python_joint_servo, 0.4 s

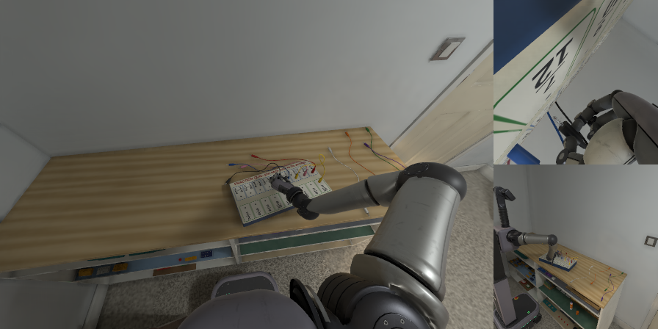R joints 105 55 18 117 -55 57 -111, 500 -207 84, 91 -29 -29, 30 95 0, 1, tips 14 29 90, 16 47 91, 5 38 53, -8 37 47. Torso joints 788. Base. Head -8 52. Camera 125 -13 674, 61 -8 -79, -14 -99 0
arm.servo_j([1.825, 0.965, 0.319, 2.037, -0.957, 0.998, -1.932])
arm.gripper.move(0.001)
arm.move_thumb(0.014, 0.029, 0.090)
arm.move_index(0.016, 0.047, 0.091)
arm.move_middle(0.005, 0.038, 0.053)
arm.move_ring(-0.008, 0.037, 0.047)
torso.move(0.788)
base.move(0.000, 0.000, 0.000)
head.move(-0.140, 0.909)

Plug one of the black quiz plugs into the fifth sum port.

arm.servo_j([1.748, 0.934, 0.342, 1.998, -0.979, 1.065, -1.935])
arm.gripper.move(0.000)
arm.move_thumb(0.017, 0.044, 0.082)
arm.move_index(0.019, 0.032, 0.080)
arm.move_middle(0.005, 0.037, 0.053)
arm.move_ring(-0.008, 0.036, 0.047)
